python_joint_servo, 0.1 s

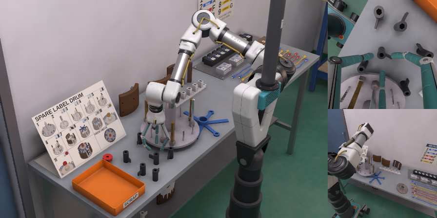R joints 114 -4 -121 113 101 -53 102, 404 151 97, 1 0 -100, 100 9 1, 48, tips 0 -30 200, 27 15 200, -26 15 200. Torso joints 400. Base. Camera -708 1463 1463, 52 -64 -56, -77 -63 1
arm.servo_j([1.982, -0.066, -2.118, 1.972, 1.759, -0.921, 1.774])
arm.gripper.move(0.048)
arm.move_thumb(0.000, -0.030, 0.200)
arm.move_index(0.027, 0.015, 0.200)
arm.move_middle(-0.026, 0.015, 0.200)
torso.move(0.400)
base.move(0.000, 0.000, 0.000)

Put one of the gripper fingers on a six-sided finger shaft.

arm.servo_j([1.953, -0.083, -2.150, 1.972, 1.712, -0.887, 1.812])
arm.move_thumb(0.000, -0.031, 0.200)
arm.move_middle(-0.027, 0.015, 0.199)
